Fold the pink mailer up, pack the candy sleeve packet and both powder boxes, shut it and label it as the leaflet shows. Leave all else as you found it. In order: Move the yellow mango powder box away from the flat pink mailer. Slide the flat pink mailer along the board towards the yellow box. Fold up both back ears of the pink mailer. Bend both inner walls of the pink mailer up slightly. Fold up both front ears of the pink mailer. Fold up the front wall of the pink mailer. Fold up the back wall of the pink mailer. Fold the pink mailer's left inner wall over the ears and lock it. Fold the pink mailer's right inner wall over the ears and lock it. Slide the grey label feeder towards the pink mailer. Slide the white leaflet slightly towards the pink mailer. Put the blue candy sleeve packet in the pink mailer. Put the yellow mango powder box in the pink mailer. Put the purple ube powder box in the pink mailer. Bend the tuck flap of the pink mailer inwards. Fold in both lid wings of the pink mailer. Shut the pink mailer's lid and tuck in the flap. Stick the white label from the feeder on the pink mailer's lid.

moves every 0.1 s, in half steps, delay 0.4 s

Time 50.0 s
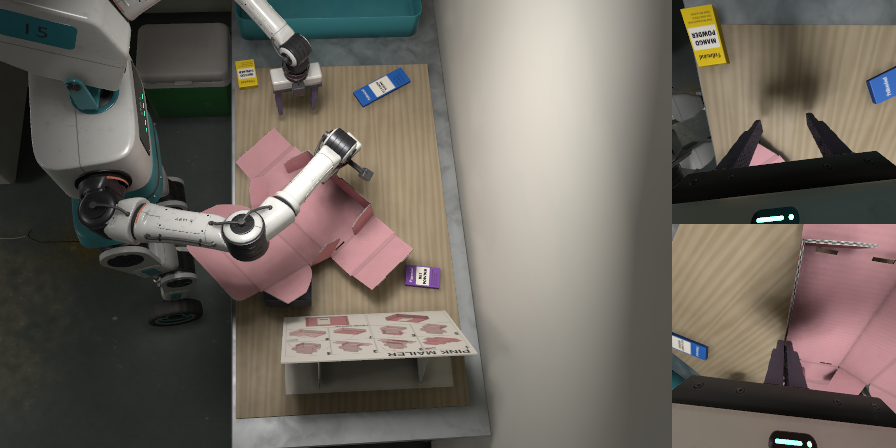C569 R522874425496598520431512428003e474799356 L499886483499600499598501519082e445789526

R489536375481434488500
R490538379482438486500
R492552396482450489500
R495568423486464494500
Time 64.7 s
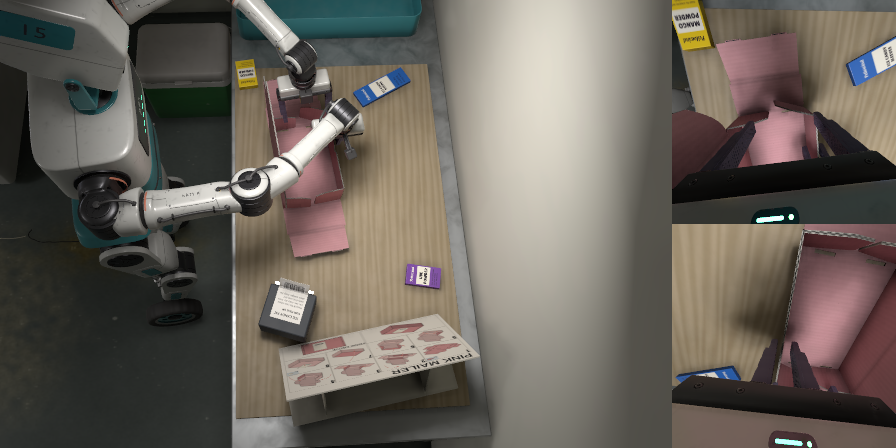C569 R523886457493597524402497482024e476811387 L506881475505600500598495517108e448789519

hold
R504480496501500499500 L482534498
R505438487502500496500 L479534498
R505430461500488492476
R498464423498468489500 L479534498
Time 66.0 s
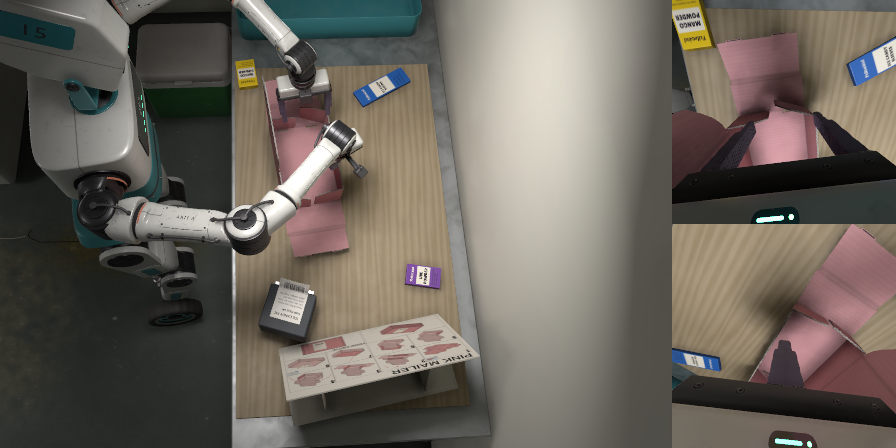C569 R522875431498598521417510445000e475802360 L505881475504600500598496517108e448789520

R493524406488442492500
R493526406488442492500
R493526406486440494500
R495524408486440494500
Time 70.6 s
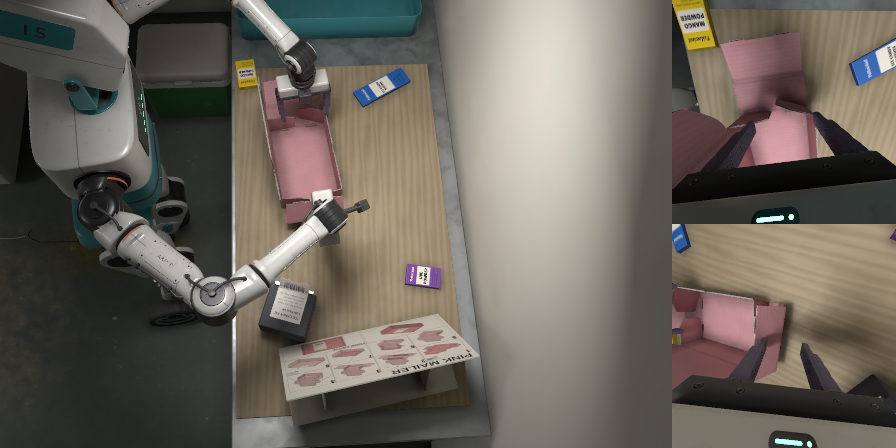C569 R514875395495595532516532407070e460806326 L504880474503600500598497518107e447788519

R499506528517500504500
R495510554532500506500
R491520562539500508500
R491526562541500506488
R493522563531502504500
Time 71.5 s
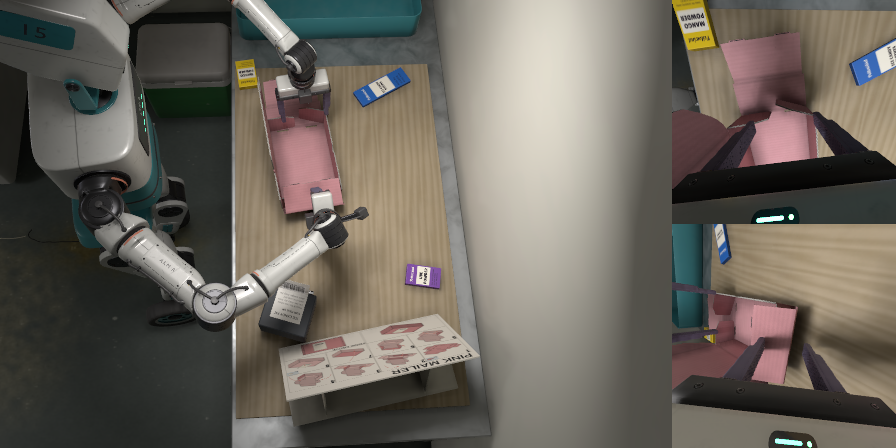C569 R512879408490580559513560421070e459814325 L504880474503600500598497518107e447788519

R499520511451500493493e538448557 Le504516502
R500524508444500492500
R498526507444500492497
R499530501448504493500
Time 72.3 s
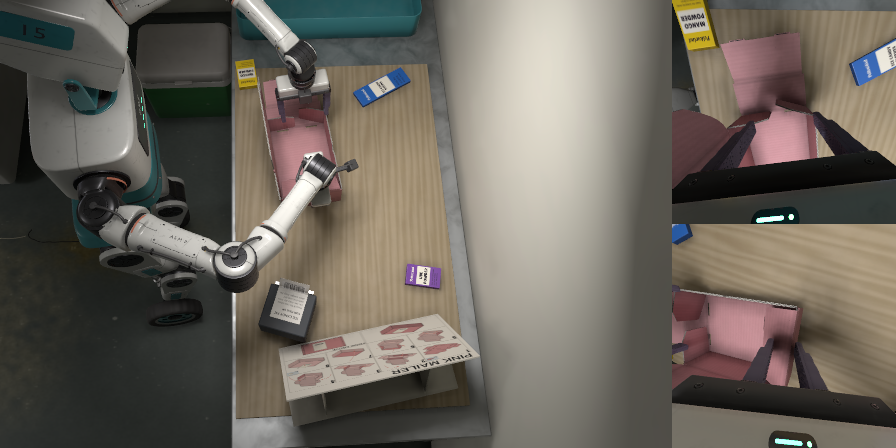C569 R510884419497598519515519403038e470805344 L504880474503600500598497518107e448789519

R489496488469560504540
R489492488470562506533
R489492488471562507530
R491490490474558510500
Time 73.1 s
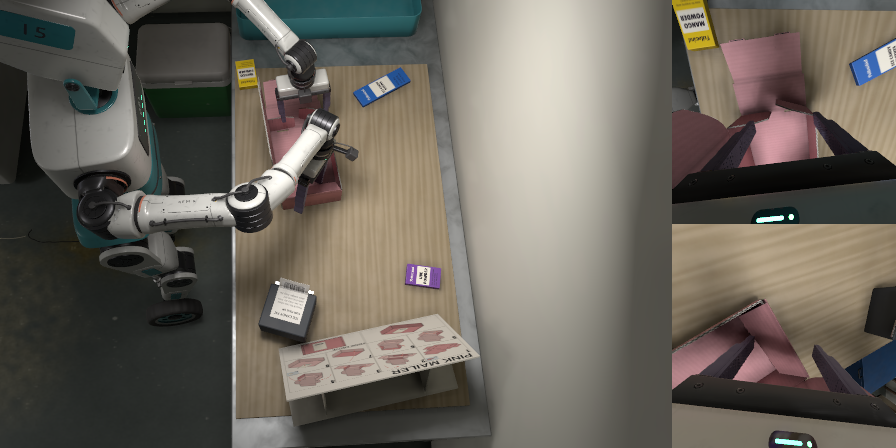C569 R506885416484594471452467419108e476801374 L504880474503600500598497518107e447789519

R511504509497534497500
R508512503500518494500
R509520498502504493500
R509528495502500490500
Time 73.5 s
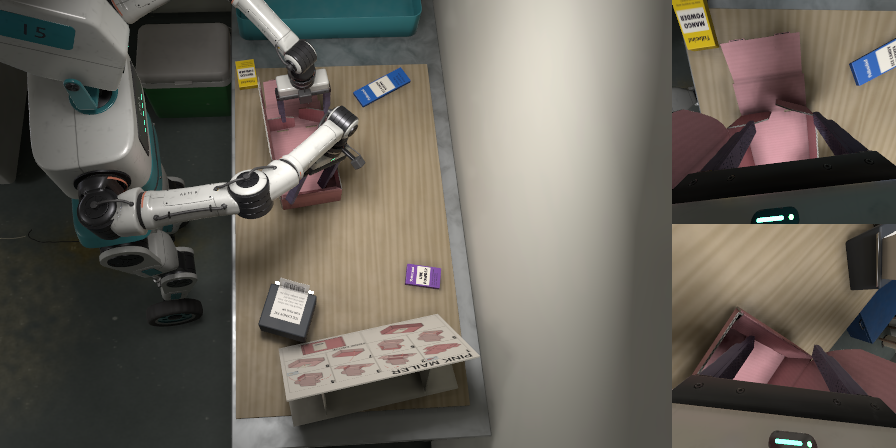C569 R504883417466590472427456447108e476805383 L504880474503600500598497518107e447789519

R512538495503500489500
R514546498506502489500
R515552502505506487500
R515554508506512486500
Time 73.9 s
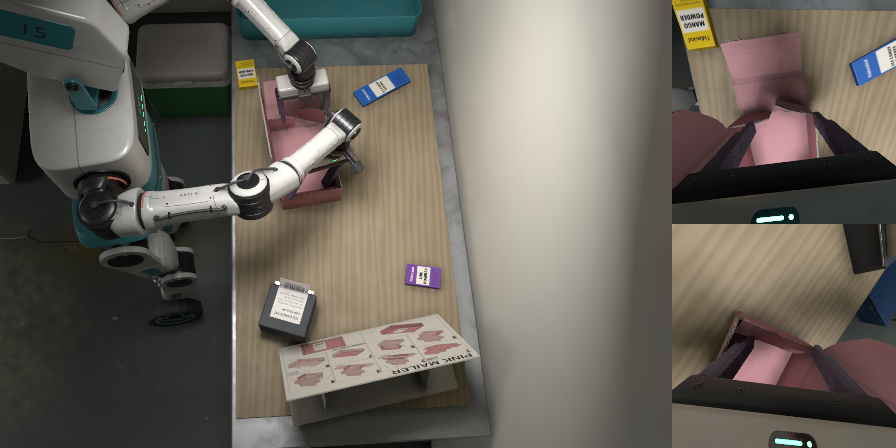C569 R505884419466591477420460455109e476806383 L504880474503600499598497518107e448789519

R518554514506516483500
R518554516
R518552514509506483500
hold
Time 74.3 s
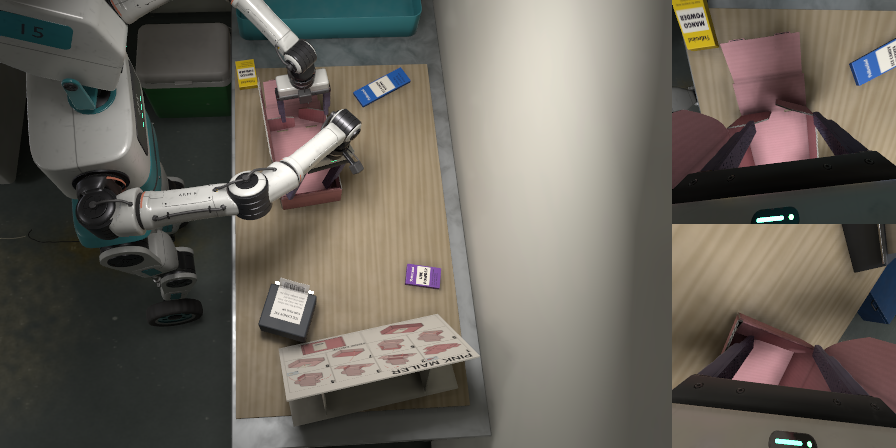C569 R506884419466591478419460458110e476806383 L504880474503600499598497518107e448789519

hold
R510530502506502489500
R505516493505504493500
R504504486503512494500
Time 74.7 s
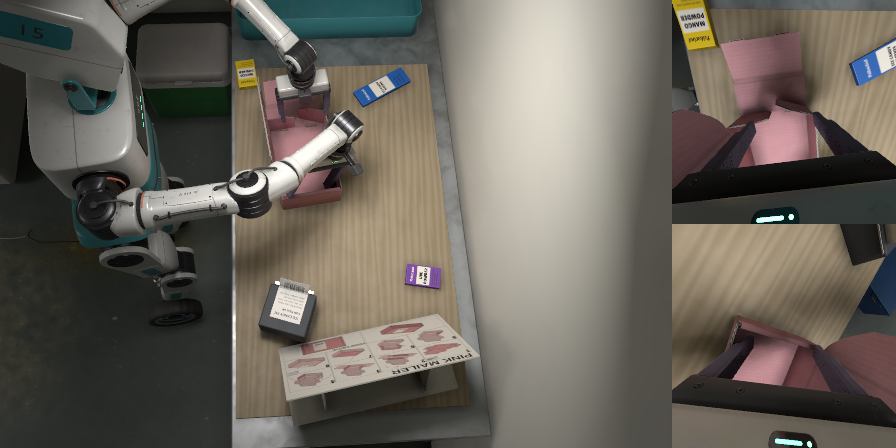C569 R506885419465591479416459463110e476808385 L504880474503600500598497518107e448789519

R502496482502520496500
R502496482500518497500
R505498487502514496500
R506500489500510497500
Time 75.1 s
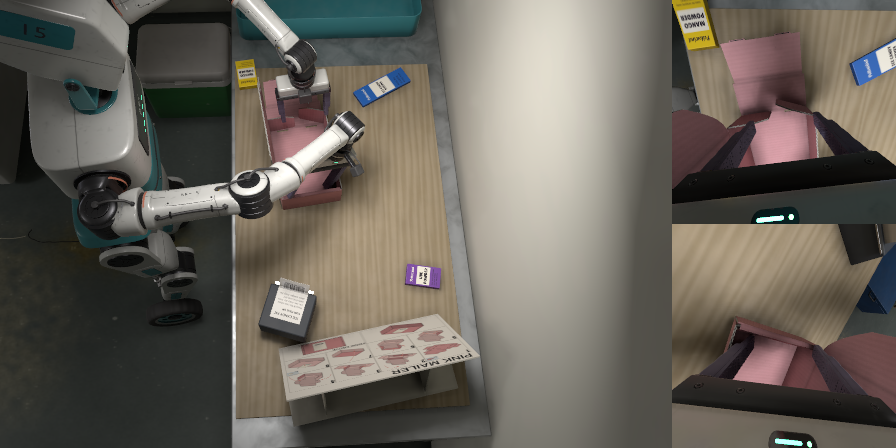C569 R506885419463591479416458465108e476808384 L504880474503600499598497518107e447789519

hold
R509508489496502496500
R510516491496502493500
R515524492498502489500e500494492
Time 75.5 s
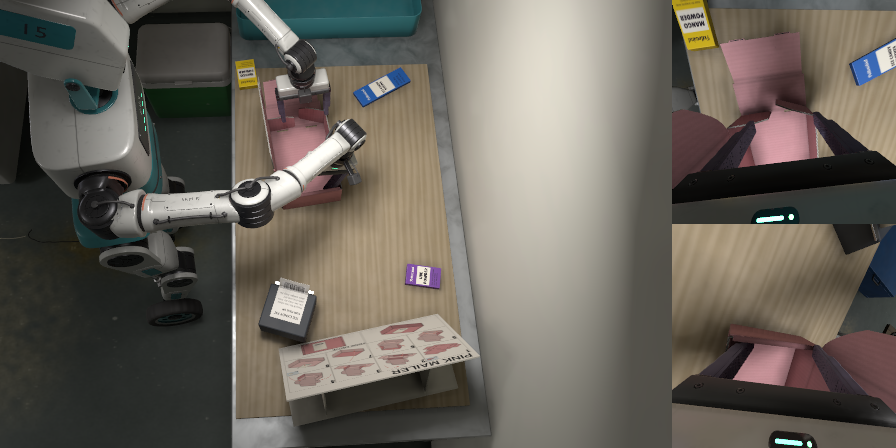C569 R505884417462591485413459474108e477807379 L504880474503600499598497518107e447789519

R516532494499502487500e499494487
R517536495498504486500
R519536494498506486500
R519536494
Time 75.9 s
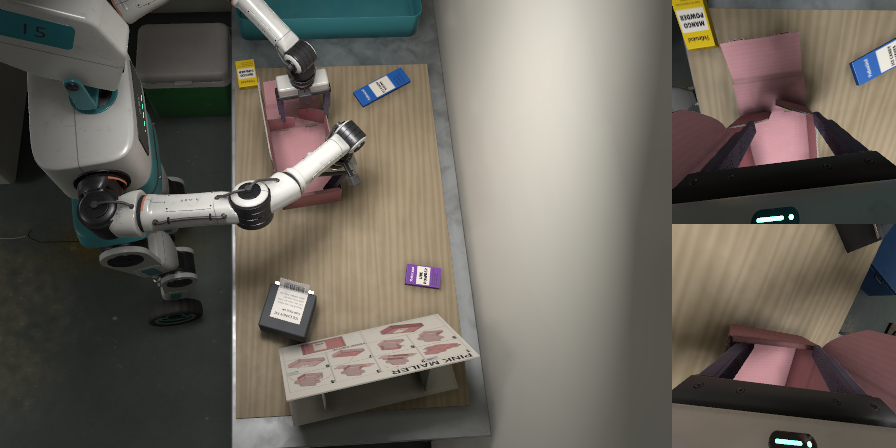C569 R505884417462591486412460474108e477806378 L504880474503600499598497518107e448789519

R519536494
hold
hold
hold
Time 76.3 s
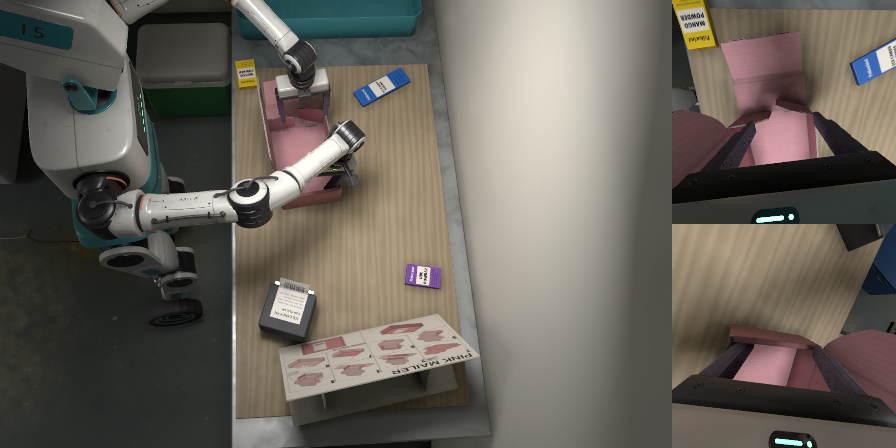C569 R505885417463592486412460475109e477806378 L504880474503600499598497518107e448789519

R521538505501498486500
R525540515502492485500 L485532498
R523540517502492485500 L492502500
R523538514 L497474506500502506460
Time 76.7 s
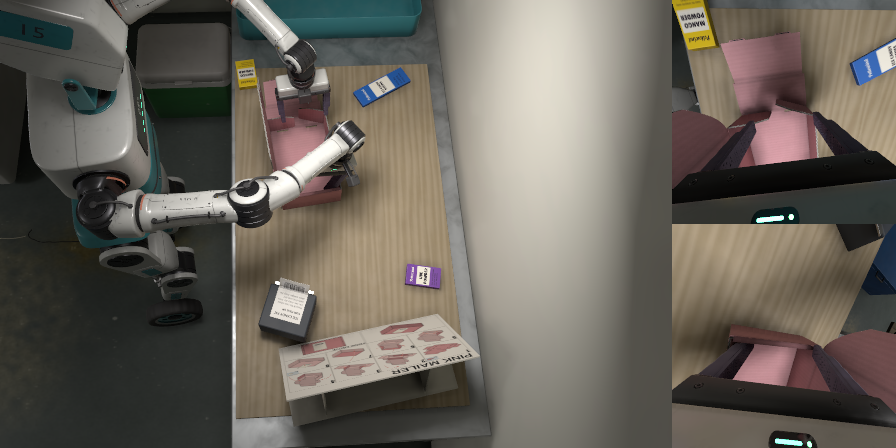C569 R505885417463592486412460475109e477806379 L504880474503600499598497518107e448789519

L494470529499502501460
L483490556499500501460
L476522560499500501460
L481542547501500501460
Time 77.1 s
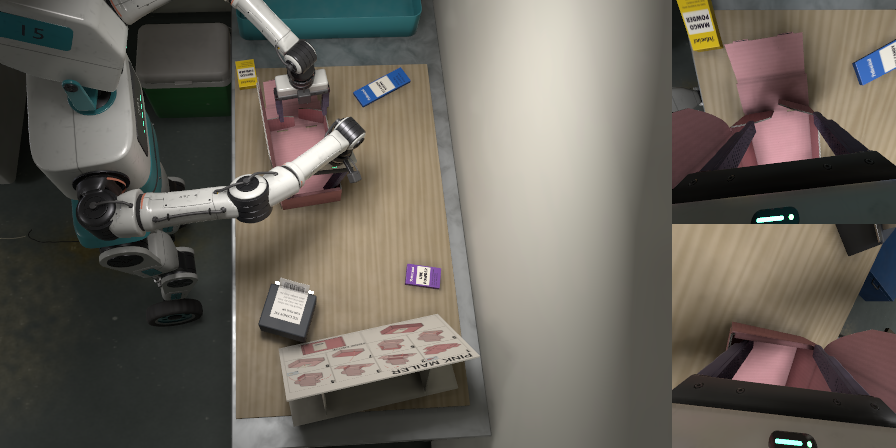C569 R505885418462591482413459472111e476807382 L503879474501600500599499517108e448789519

L487552525501500501475
R523536514508500482507 L494550508
L501532501
hold
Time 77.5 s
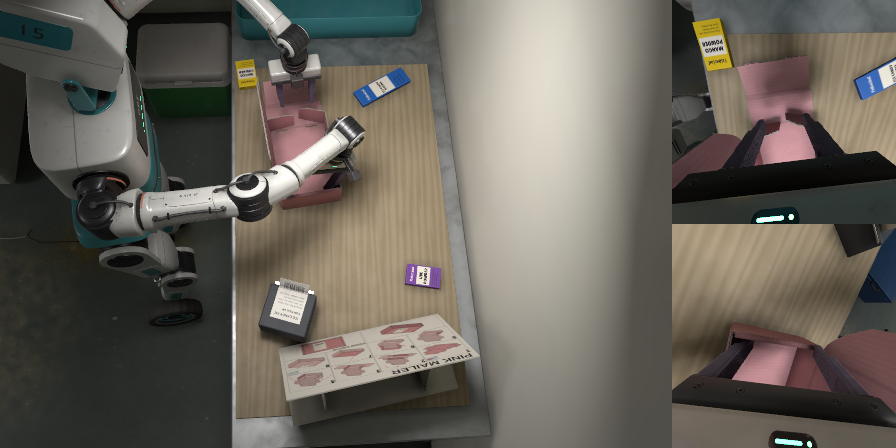C569 R505885418463591481413459472111e476807383 L498878485501600499599499517059e443786528

R525538513509502483500 L506506500
hold
hold
hold
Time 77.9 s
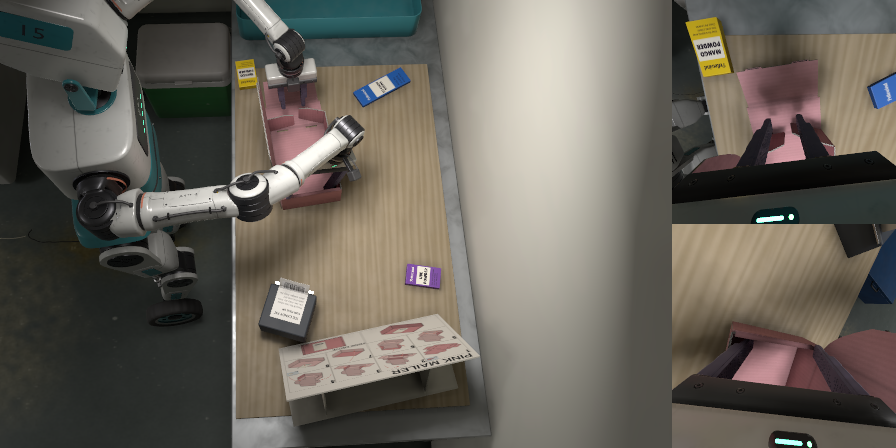C569 R505885418463591481414459471111e476807383 L496886486501600500599499517044e443789530

hold
hold
L510506502
L511508501
L508508500
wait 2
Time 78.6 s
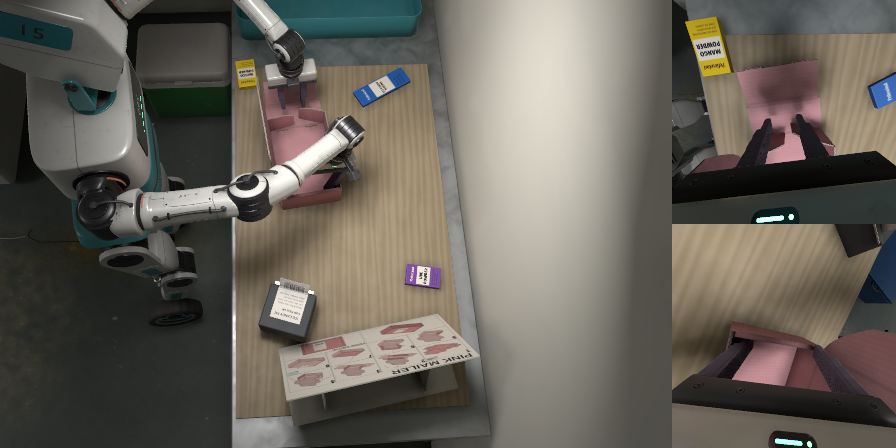C569 R505885418463591481414459471111e477807383 L496886486501600500599499517044e443789530

L511504476
L514504450
L516506437
L514504450499500501460
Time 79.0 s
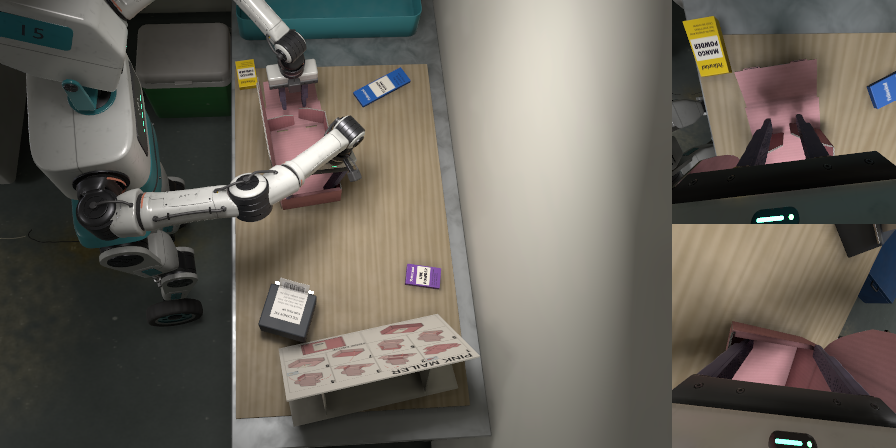C569 R505885418463591481414459471111e477807383 L497886486501600500599499517044e443790530

L506496500499502501460
L497490554500510500460e480484537
L497490571500530500460
L497492559499552501479
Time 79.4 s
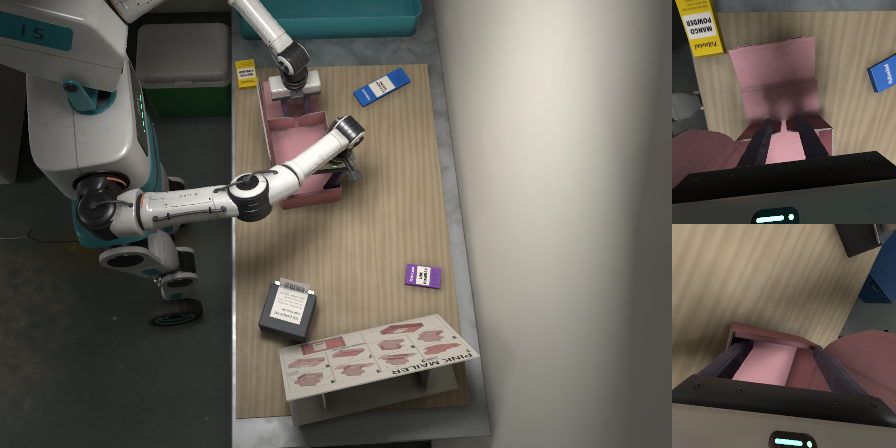C569 R505885418463591481414459471111e477807383 L499886476501600500599499517044e446791523

L499494552500562503500
L500496554501564501500
L500496551500564500500
L500498551500564500500
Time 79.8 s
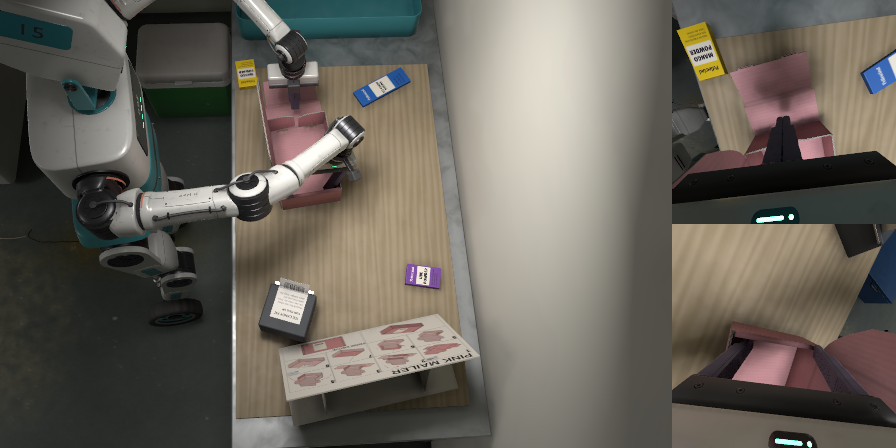C569 R505885418463591481414459471111e477807383 L497883486501600500600499501000e444789528

L499502550501564501500
L498508548501564501500
L496510547500564500500
L496512547500564500500
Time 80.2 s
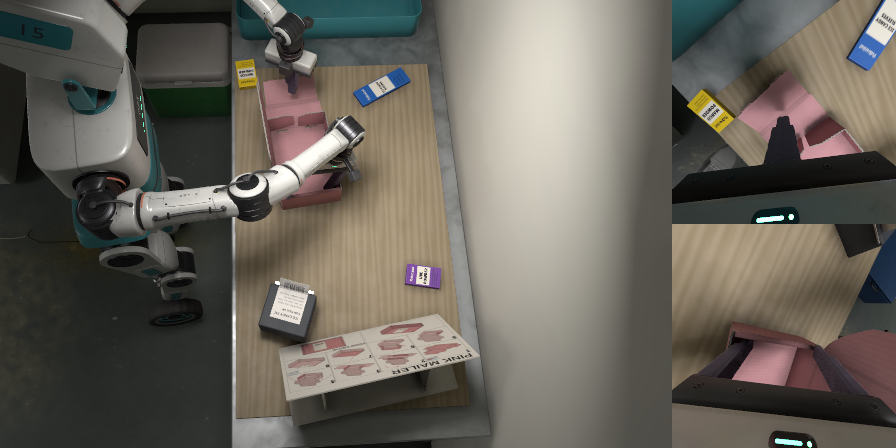C569 R505885418463591481414459471111e477807383 L496881497501600499589499454000e439790537

L498510548501564501500e480506523
L498512545501560501500e481504520
L500528535500546500500
L500548524500532503500
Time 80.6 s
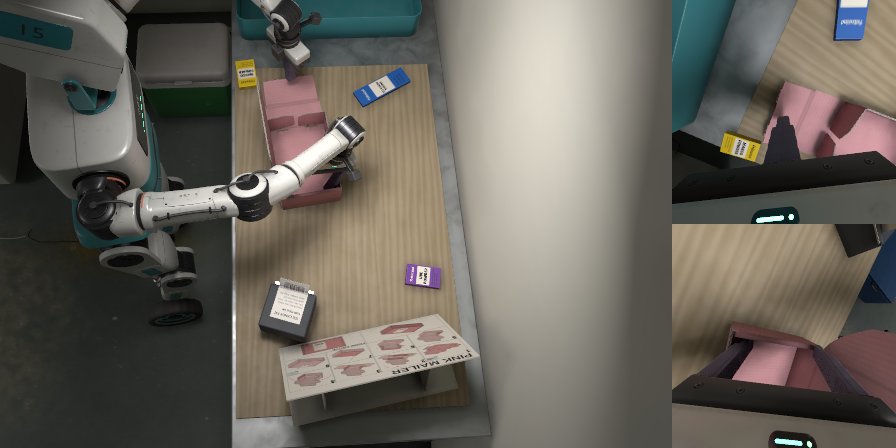C569 R505885418463591481414459471111e477807383 L494882507501600499557499418000e434793544

L504566513500516503500
L506572503
L506548500
L506518500
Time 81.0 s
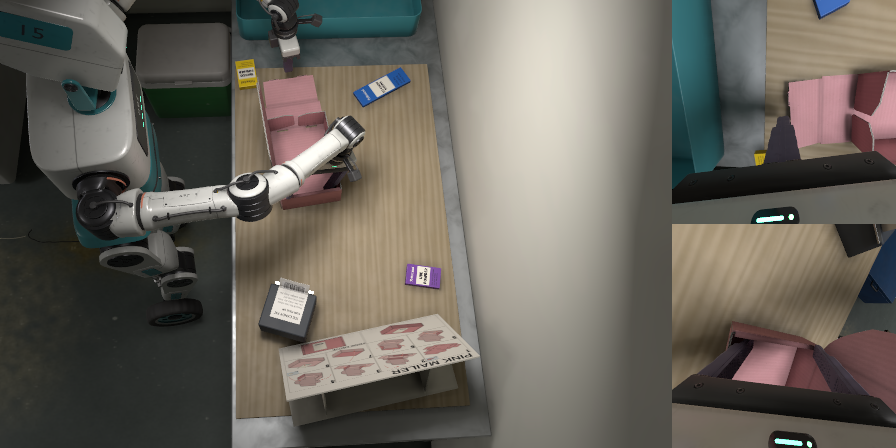C569 R505885418463591481414459471111e477807383 L493886515501600500521499402000e430795549

hold
L504504502500500500500
hold
L506504497
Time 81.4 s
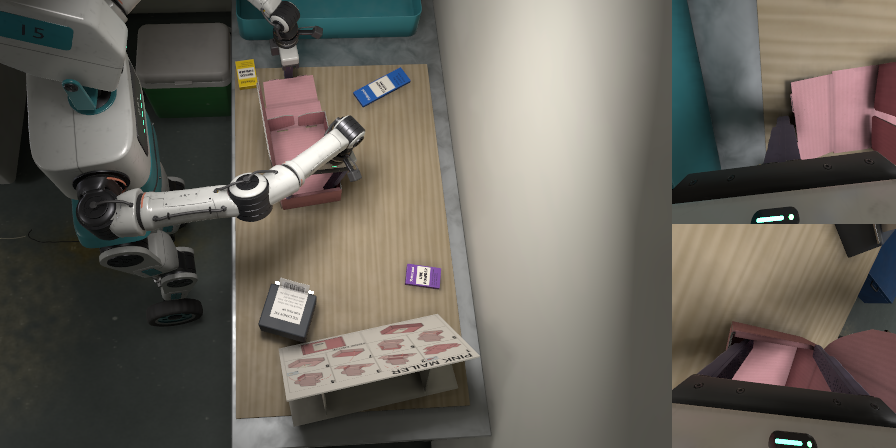C569 R505885418463591481414459471111e477807383 L493896516500600500517500401000e432801549

L508500488
L508492476
L511474474499500501500
L513460475496500501500
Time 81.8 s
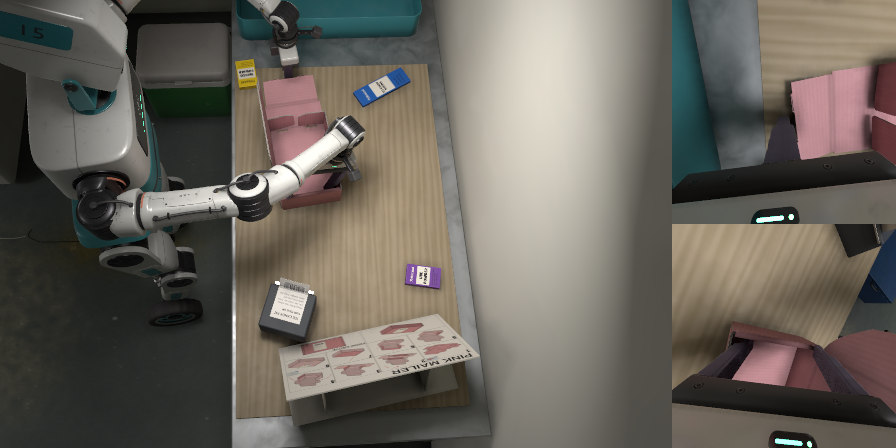C569 R505885418463591481414459471111e477807383 L493896516501600500517500402000e431801549

L514454471492500500500
L516456467487500498500
L515458462482500498500
L515462457476498497500
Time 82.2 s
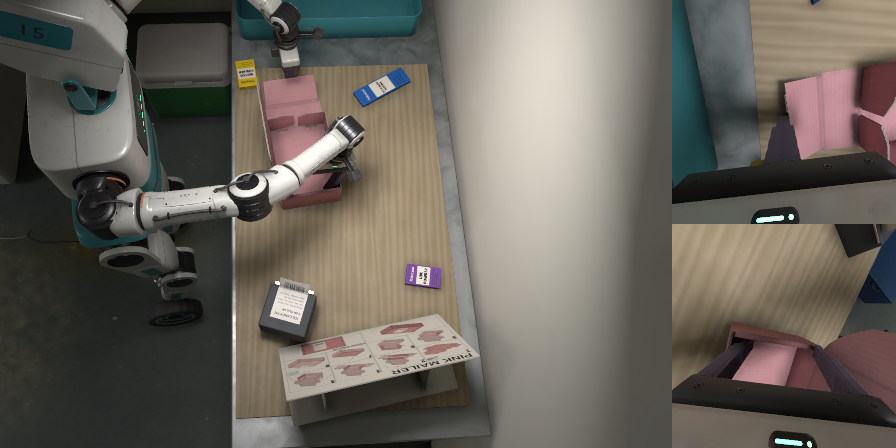C569 R505885418463591481414459471111e477807383 L493892512500600499517499401000e433800547

L515466451466498496500
L515470448462500494540
L511482468475500496540
L509496489489500499540
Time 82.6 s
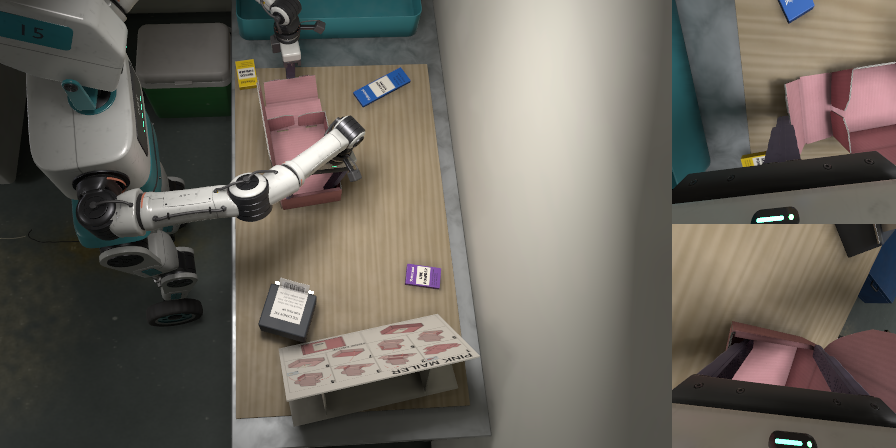C569 R505885418463591481414459471111e477807383 L495881504502599489517489402000e432797548

L507504499497500500540
L506506500500500500540
L506508500500500500540
L506508500499500501524
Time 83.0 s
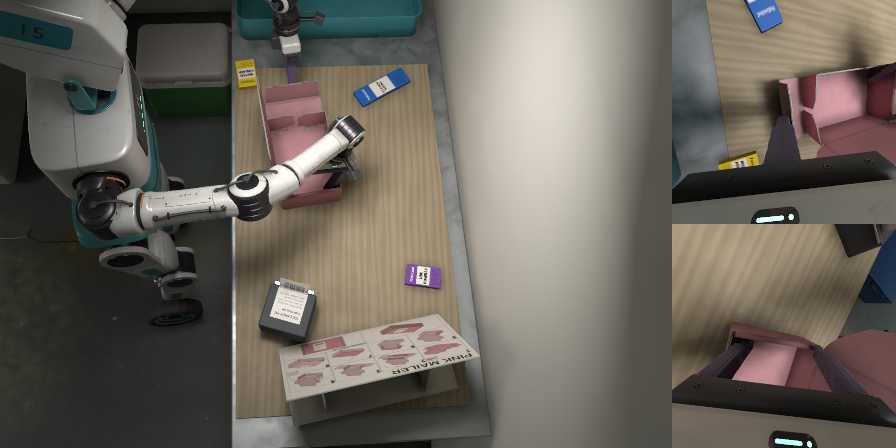C569 R505885418463591481414459471111e477807383 L496875496506595469516468407000e428799552

Le503496497
L507506502501500501500
hold
L507506496497500500500
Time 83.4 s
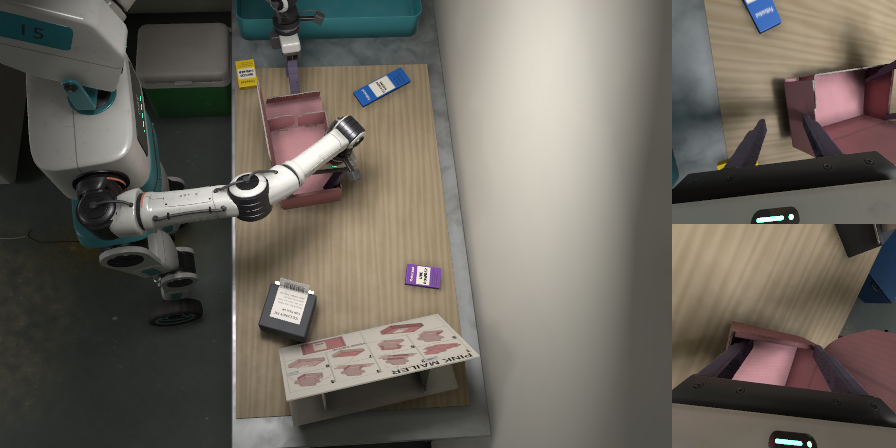C569 R505885418463591481414459471111e477807383 L496875496506595468516467407070e428799552

L511510474485500498500
L515514448469500496500
L516524440459500494500
L517530441458498495488
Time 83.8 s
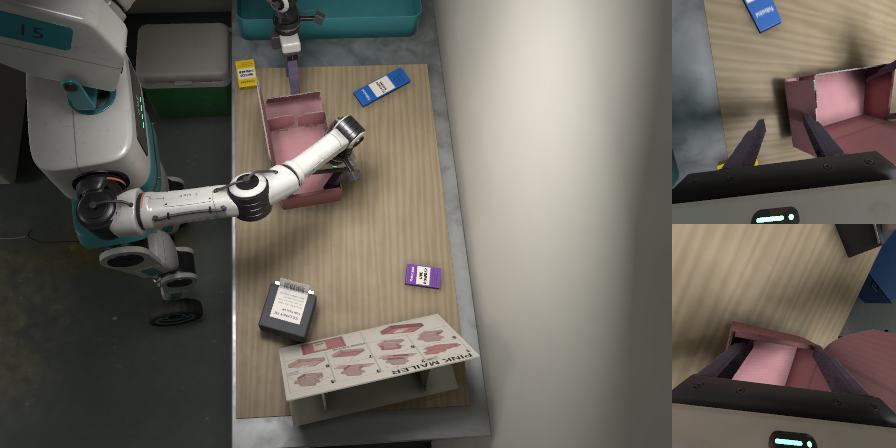C569 R505885418463591481414459471111e477807383 L496875496506594468516467407070e428799552

L517526439468498497500
L517518436482500498482
L517516441499500499500
L513518455514500504489
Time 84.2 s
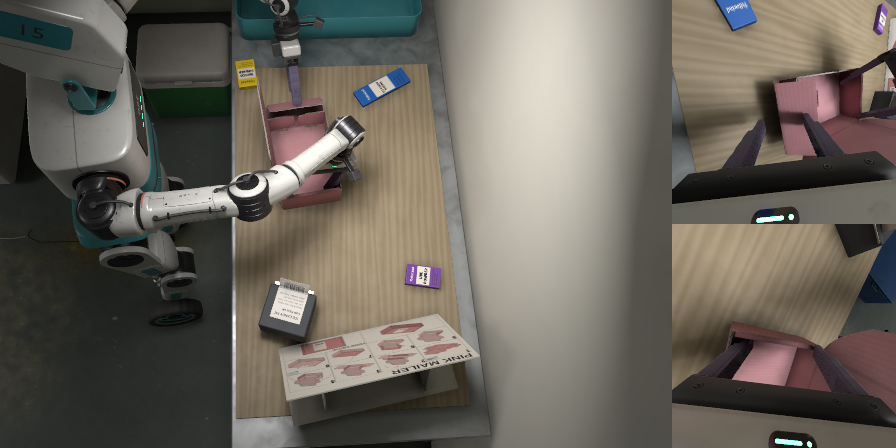C569 R505885418463591481414459471111e477807383 L498878485510584446514445417070e427806554

L508520474534500507500
L506526489549500509493e554432432
L505530493556500511500
R523536514 L505532493556500511500
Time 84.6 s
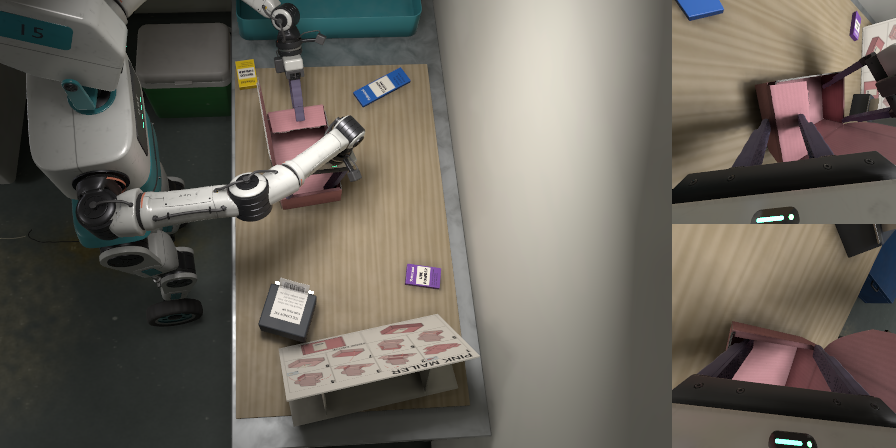C569 R505885418463591481414459471111e477807383 L501881472511578439513438423047e430812551

L504534499553496511500
L501534504548486511506
L498524510542472511500
L495514515535458512524
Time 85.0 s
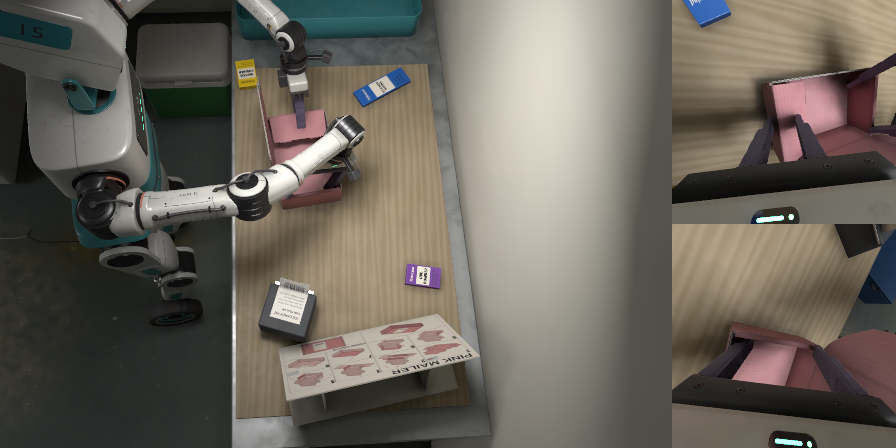C569 R505885418463591481414459471111e477807383 L501883471505596471517471406040e440800538

L494504514532446514500
L491498508529440514540
L490496507528440515531
L488496508525440518528
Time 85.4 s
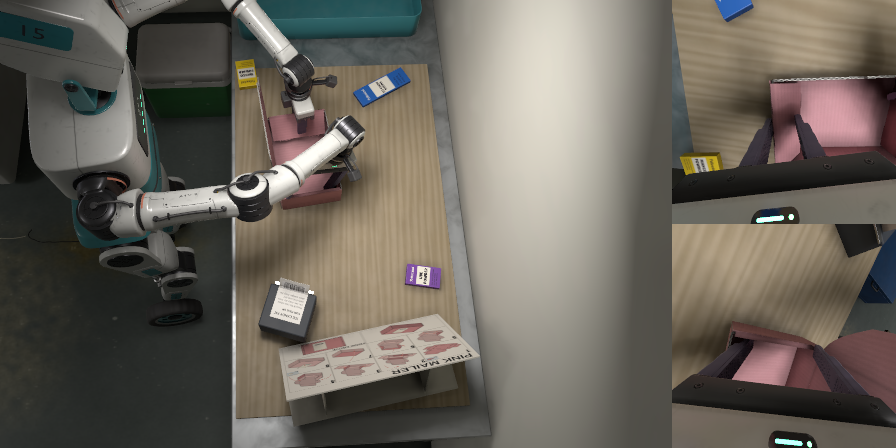C569 R505885418463591481414459471111e476807383 L500887472498600505532506405040e450794517

L490492509522442518500
L493490504518444516500
L497490500513444515500
L505492493509446510500
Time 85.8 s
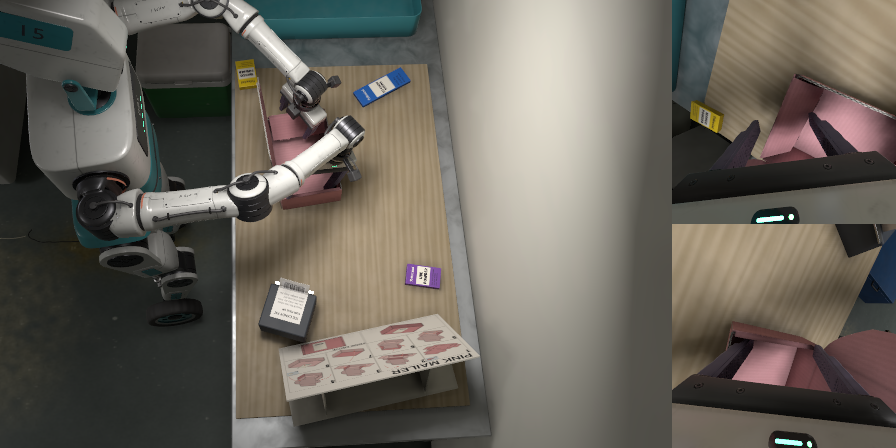C569 R505885418463591481414459471111e476807383 L497886473480596521566529431101e453796503

L513502494506456503500
L516510497501468499500
L514516504502482496500
L510522508502494493500
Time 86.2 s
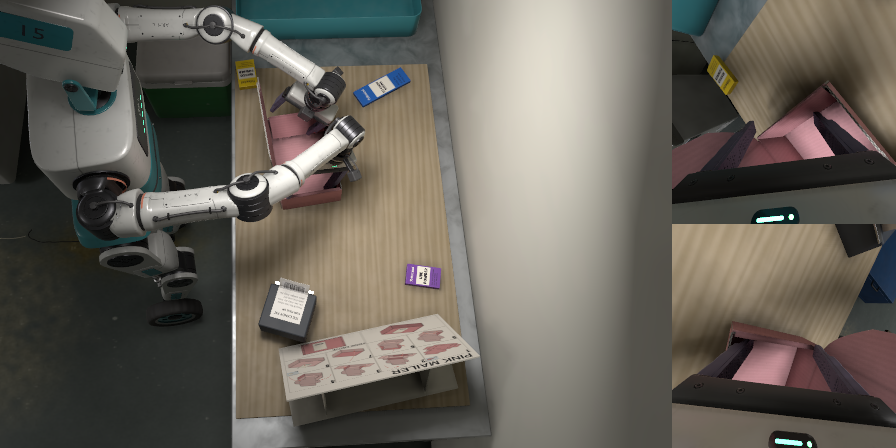C569 R505885418463591481414459471111e477807383 L495883472461590518584543467108e455805491

L509528510500500492500
L512540511499500490500
L515548508498498489500e501502537
L517556504499494487500
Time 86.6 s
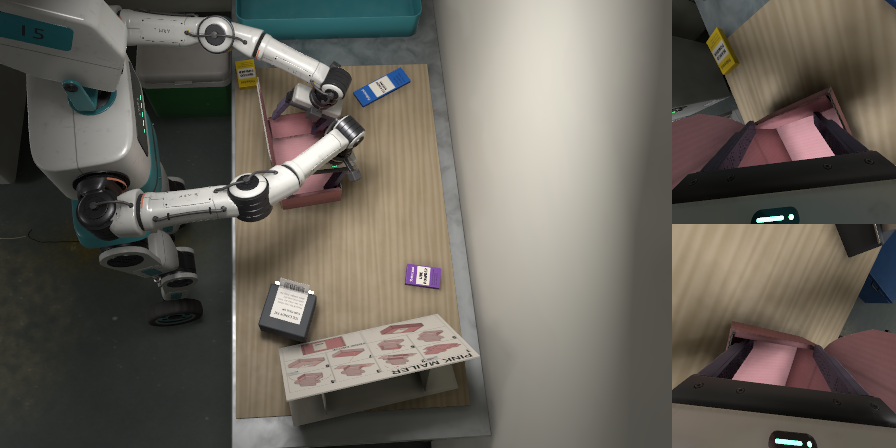C569 R505885418463591481414459471111e476807383 L497884470460591511590541485108e455810488

L521558500499488487500
L526560493499486487500
L524558491499490484500
L524556491498494483500
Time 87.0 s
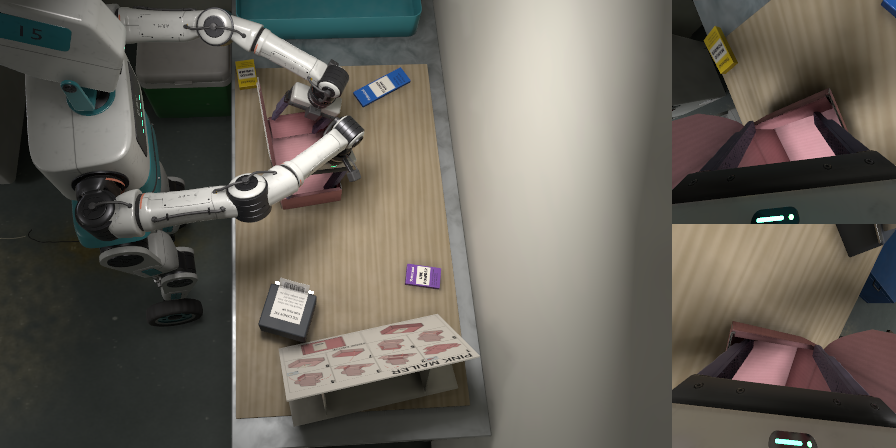C569 R505885418464591482413460471110e477807383 L497884470463592509591538486109e455807492

hold
hold
L518534505496490487500
L509518513496488493500
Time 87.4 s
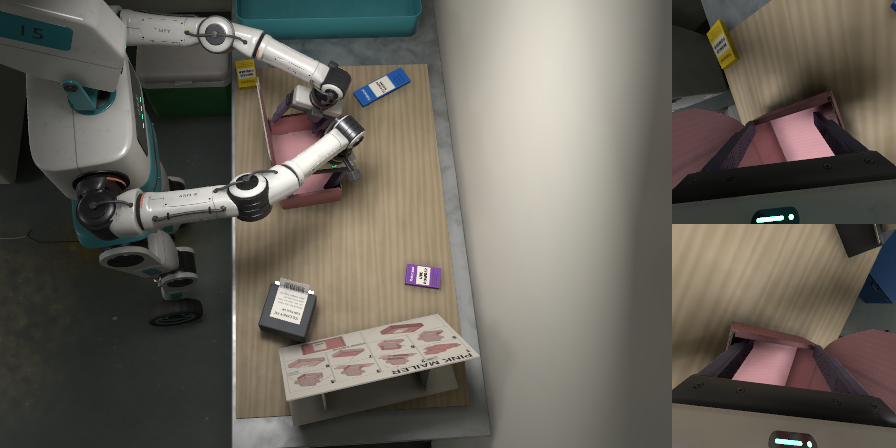C569 R505885418463591481414459471111e477807383 L497885470460591510591541492107e455811488

L509508519497480494500
L505500517499480496500
L506500519500482497500
L508500515499486496500
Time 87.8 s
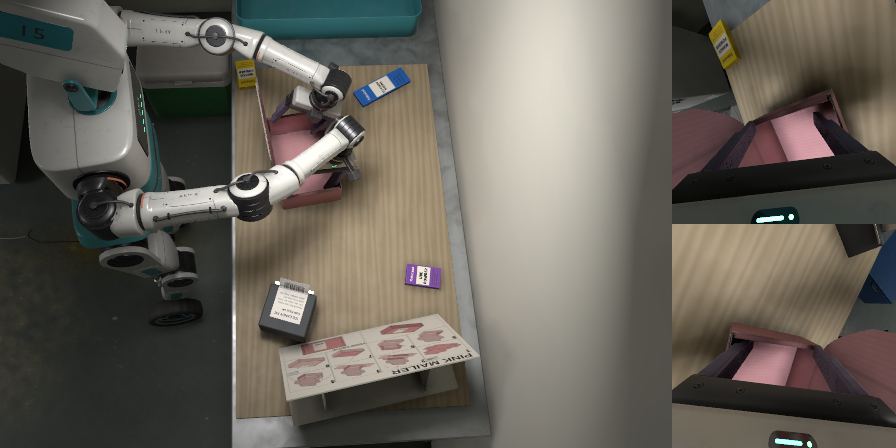C569 R505885418463591481414459471111e477807383 L496885470458590509590542492107e455811488

L508502512500490497500
L509502513
L511510515504498496500
L512518513505498493500
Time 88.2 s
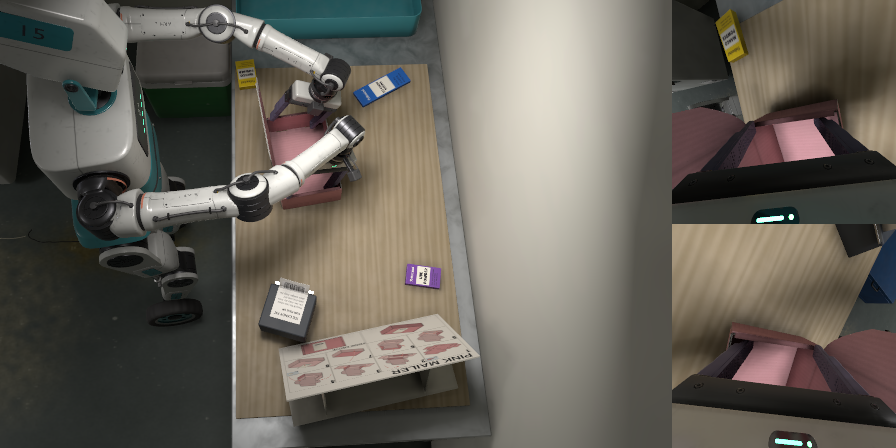C569 R505885418463591481414459471111e476807383 L495884472458591503591542504108e455809495

L516526512505498490500
L518534511505498487500
L521540511506496486500
L521540511
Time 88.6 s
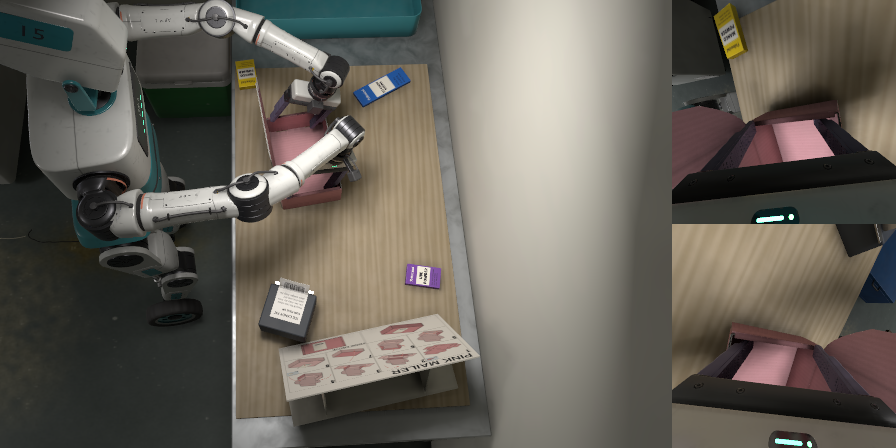C569 R505885418463591482413459471111e476807383 L495884472459591501591541505107e455807498

L521540511505496487500
hold
hold
hold
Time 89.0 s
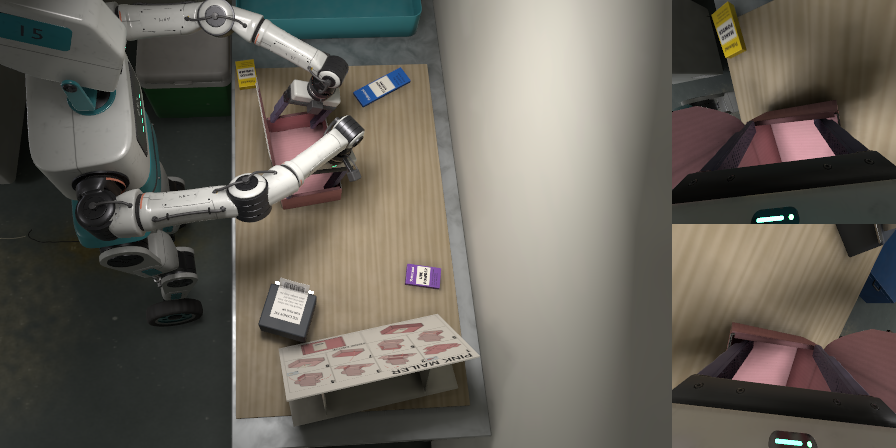C569 R505885418464591482413460471110e477807383 L496885472460592501592539506108e455807498

R512522508506498489500 L511524506506502492500
R504506504505496493500 L503510500505508493500
R504492504508494488500 L500496497502512487500
R504478504509492481500 L503482497501512477500
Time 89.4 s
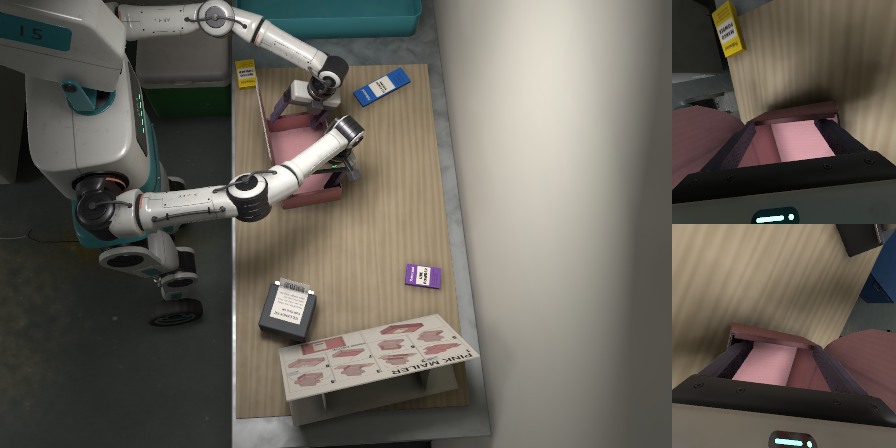C569 R505885418464591482413460471110e477807383 L496885472460592500592540506108e455808498

R504466502513490472510 L504470502500510467500
R503462497514488468500 L504462504498510462500
R506464495516486470500 L503464506496514466500
R510468491513486475520 L503470506497516473500
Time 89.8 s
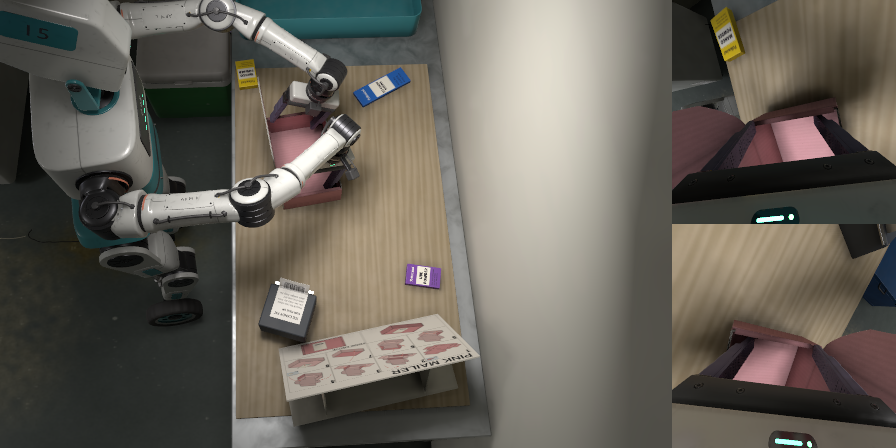C569 R506884419469594483412465467108e477804378 L495884471464593504593536502107e455805500

R526468463508498485500 L504480504498512483500
R537466431505512493500 L503490503498508491500
R540476401503522497500
R531488385501528499500
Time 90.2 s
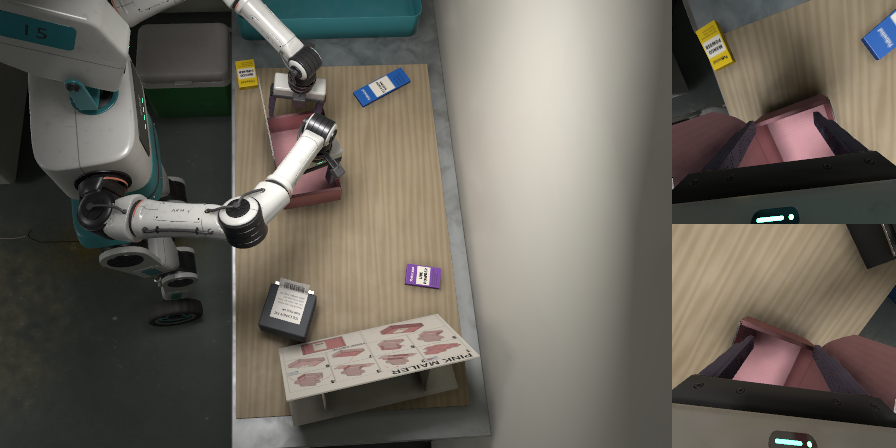C569 R507876418492599492411489457121e474793363 L496876472489599505599511493107e449788513

R507498377500532500500 L499502499
R482502376500532500500e449500408
R465502378501532499500e437502403
R456500380500532497500
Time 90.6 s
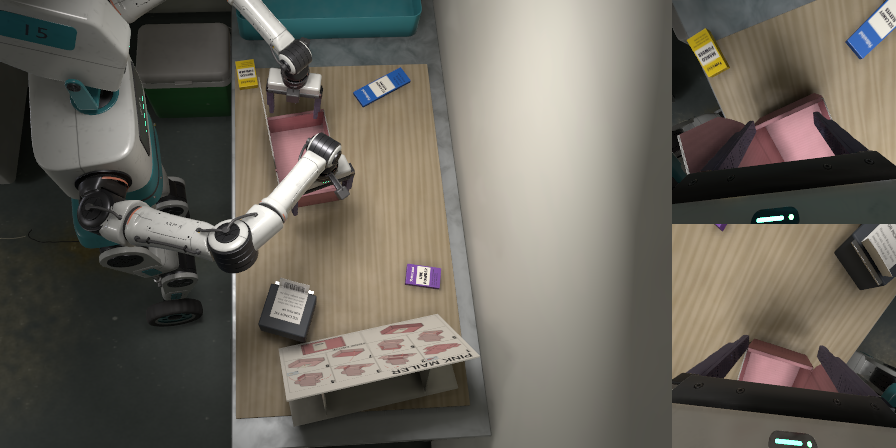C569 R514869401498600496406496466128e469790349 L497874473496600504599504488107e446784518

R452500382499532499500
R449496381500532500500
R447492386501530499500
R449492390501530499500
